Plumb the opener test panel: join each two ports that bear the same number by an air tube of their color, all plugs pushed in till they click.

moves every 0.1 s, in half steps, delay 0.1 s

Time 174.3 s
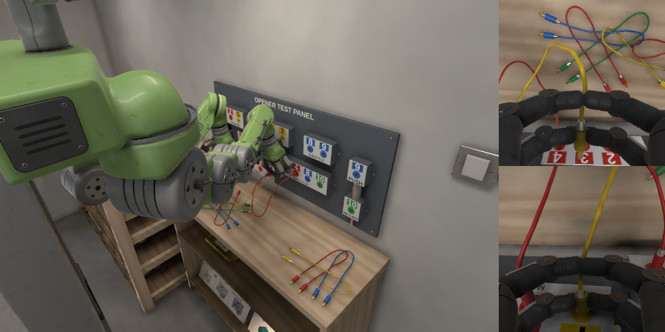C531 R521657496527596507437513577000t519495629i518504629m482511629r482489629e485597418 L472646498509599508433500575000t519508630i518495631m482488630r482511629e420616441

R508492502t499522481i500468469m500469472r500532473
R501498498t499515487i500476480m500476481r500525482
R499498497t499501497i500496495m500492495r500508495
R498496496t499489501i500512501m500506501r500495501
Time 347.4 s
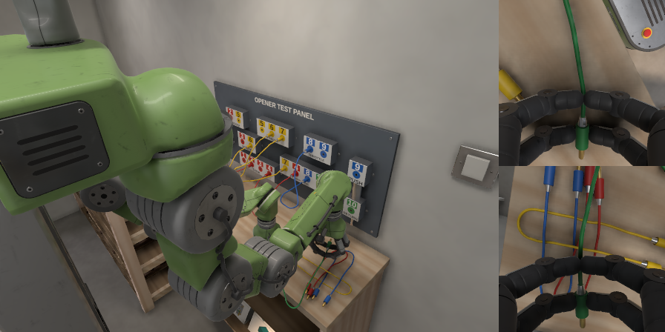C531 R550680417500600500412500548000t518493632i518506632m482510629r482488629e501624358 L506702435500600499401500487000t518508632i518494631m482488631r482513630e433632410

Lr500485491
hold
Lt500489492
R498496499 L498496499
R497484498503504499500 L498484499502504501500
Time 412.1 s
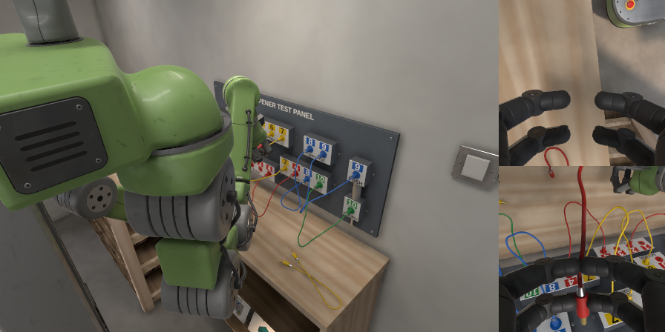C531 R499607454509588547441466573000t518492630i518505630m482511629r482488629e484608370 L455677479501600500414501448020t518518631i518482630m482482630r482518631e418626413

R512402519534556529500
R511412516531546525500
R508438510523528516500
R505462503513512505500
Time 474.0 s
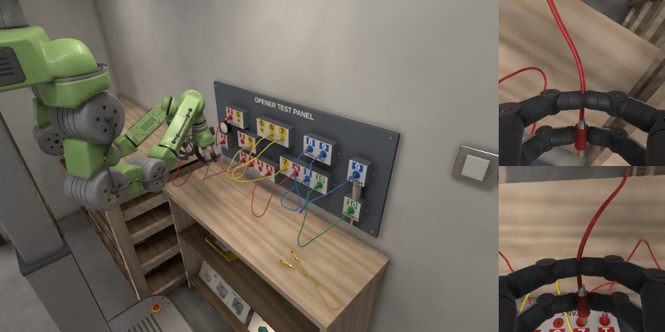C531 R453646506509599508436499577000t518494630i518504629m482512629r482489629e421611436 L419662546508600505408506538000t519506630i518496630m482489629r482511629e359625496

R585512541492456505500 L523480493503530495500
R575518537491464504500 L523480488501530494500
R568518531492470502500 L523480488500530496500
R561518519496478502500 L524480486500524496500
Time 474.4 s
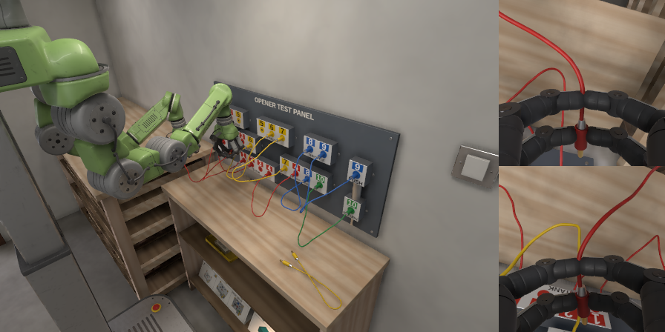C531 R474645515502600504411500546000t518494630i518504629m482512629r482489629e434603449 L426658545514599504421508561000t519506630i518496630m482489629r482511629e361623497

R556518507499488502500 L524480484500516496500
R551522495 L525480482501512498500
R547526488501504498500 L526480480501510498500
R538532483501516498500 L525482482499508497500
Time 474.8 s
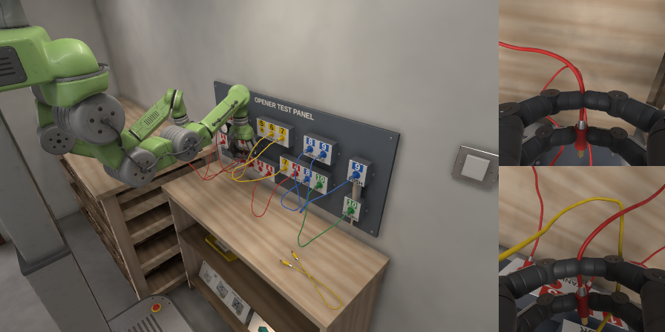C531 R487649517500600501407499536000t518494630i518504629m482512629r482489629e443599455 L431654542516599503431510572000t519506630i518496630m482489629r482511629e364621497

R528538484500526496500 L522484483498506499500
R517546487499534495500 L522484483
R505550491500540496500 L519486483
R493554496507540492500 L519486483
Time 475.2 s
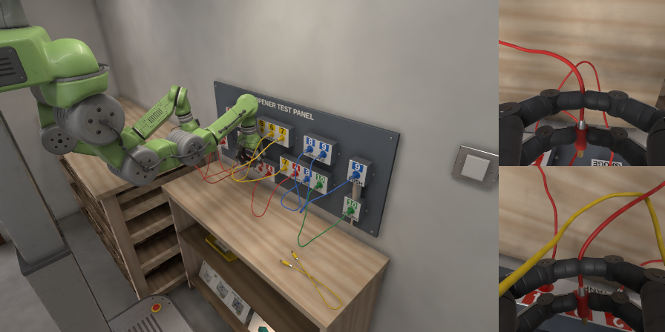C531 R494658514502600500414501552000t518494630i518504629m482512629r482489629e445603454 L437650539517599501434510575000t519506630i518496630m482489629r482511629e367619498

R484554500511536490500 L516486484501500498500
R476552505513532489500 L512490488
R477544507515526490500 L507492492
R482532508512518491500 L504494493
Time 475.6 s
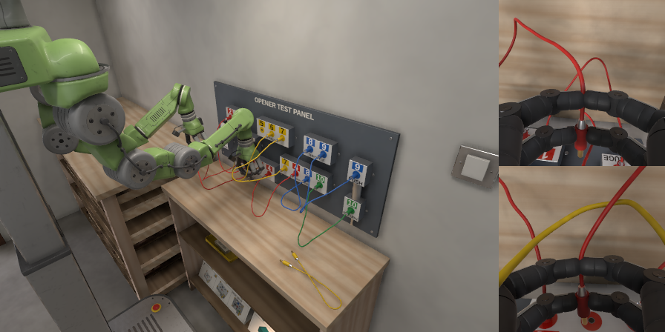C531 R493668515507600504430502571000t518494630i518504629m482512629r482489629e440613450 L441648536517598502434510575000t519506630i518496630m482489629r482511629e370618498

R488518505509510493500 L506494494
R493510500504506498500
hold
hold
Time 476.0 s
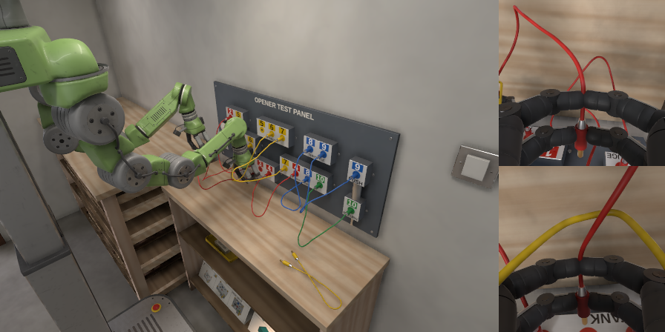C531 R489675516513599511439500579000t518494630i518504629m482512629r482489629e436618447 L442647535518598502434510575000t519506630i518496630m482489629r482511629e371618498

L498498496
R500498500
R509496508500496500500
R517494515
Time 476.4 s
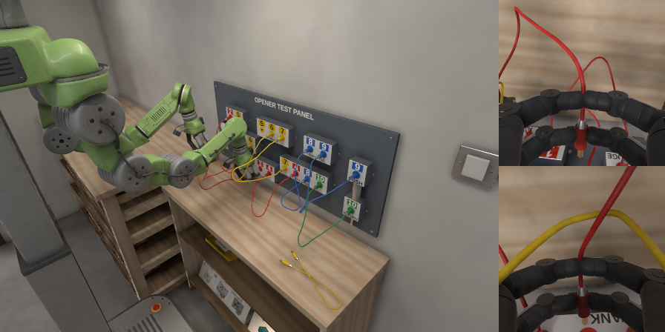C531 R490675517513599511440500580000t518494630i518504629m482512629r482489629e436618447 L442647535518598502434510575000t519506630i518496630m482489629r482511629e371618498

R520494517501496498500
R517496515
R512498512
R509498508
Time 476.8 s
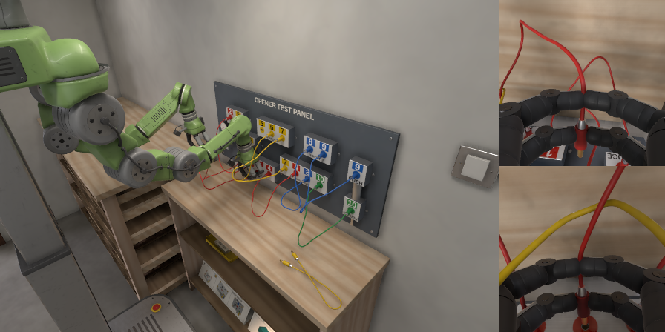C531 R494674521513598511437500578000t518494630i518504629m482512629r482489629e440615451 L442647535518598502434511575000t519506630i518496630m482489629r482511629e371618498

R505498503
R505496503
R505490503
R505486503 L500500500
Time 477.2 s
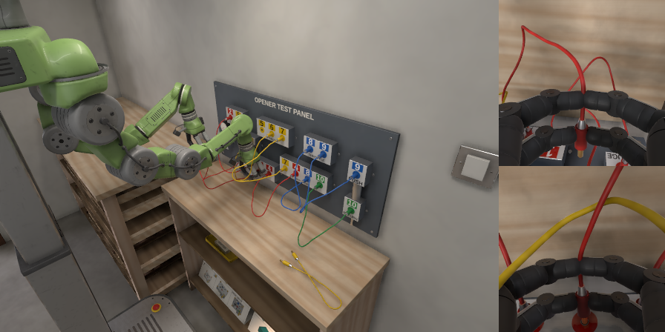C531 R495674522513598511437500578000t518494630i518504629m482512629r482489629e441613452 L442647535518598502434511575000t519506630i518496630m482489629r482511629e371618498

R506482506
R508480507
R508484507
R509488505
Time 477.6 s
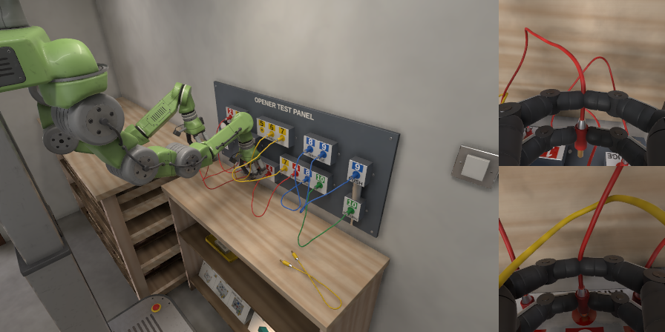C531 R495672522513599511437500578000t518494629i518504629m482512630r482489629e442612453 L442647535518598502434511575000t519506630i518496630m482489629r482511629e371618498

R509494505
R509498505
hold
R503496502r500514492
